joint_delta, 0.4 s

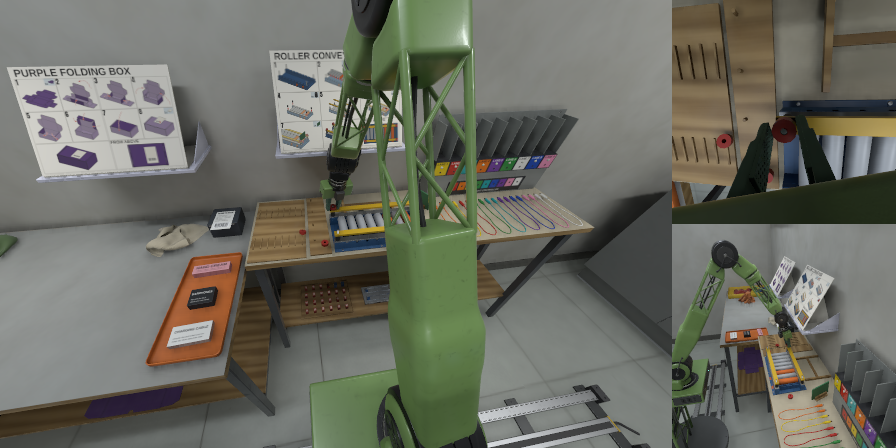R joints -6 26 122 15 20 160, 735 91 76, 20 11 -97, 22 -97 -6, 30. Torso joints 553. Base. Camera 23 182 627, 74 -11 -66, -15 -99 0

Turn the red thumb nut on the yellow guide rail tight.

R501500500509500113510 B500500500
